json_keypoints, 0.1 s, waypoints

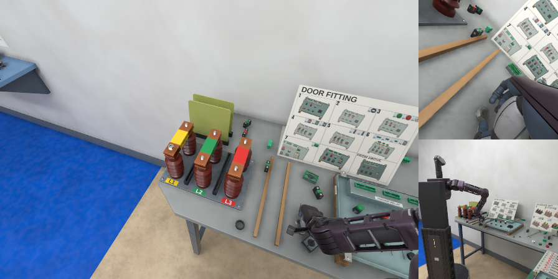R 324 -352 9, 0 1 -100, 90 -43 0, 18, tips 14 18 90, 14 61 91, 5 36 62, -8 34 55, -18 32 50. Base. Head -9 49. Camera 128 -15 713, 65 -10 -75, -15 -99 0
{"arm": {"points": [323.5, -353.1, 129.3, 306.4, -344.2, 9.3, 340.9, -360.8, 9.3], "thumb": [13.6, 17.8, 90.3], "index": [13.9, 61.1, 91.2], "middle": [5.3, 36.3, 62.2], "ring": [-8.5, 33.9, 55.0], "little": [-18.4, 32.4, 49.9]}, "base": [0.0, 0.0, 0.000], "head": [-0.151, 0.852]}

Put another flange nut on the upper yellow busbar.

{"arm": {"points": [323.8, -353.1, 118.8, 307.1, -344.3, -1.2, 340.8, -360.5, -1.2], "thumb": [13.7, 18.3, 90.2], "index": [14.0, 60.1, 91.0], "middle": [5.4, 36.4, 60.6], "ring": [-8.5, 34.2, 54.9], "little": [-18.2, 32.5, 49.9]}, "base": [0.3, 0.3, 0.001], "head": [-0.148, 0.852]}
